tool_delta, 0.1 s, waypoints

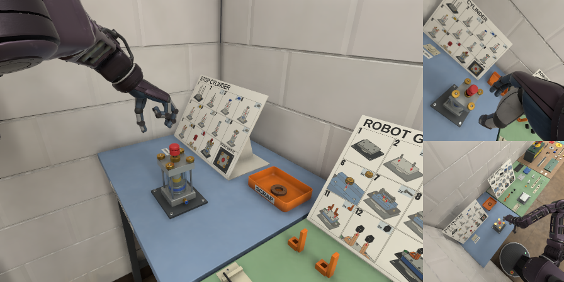R -131 219 542, 0 100 0, 83 0 55, 47, tips 13 10 105, 20 69 105, 5 69 105, -8 34 55, -18 33 50. Base. Camera 1328, 0 44 90, 100 1 0

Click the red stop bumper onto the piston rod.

done
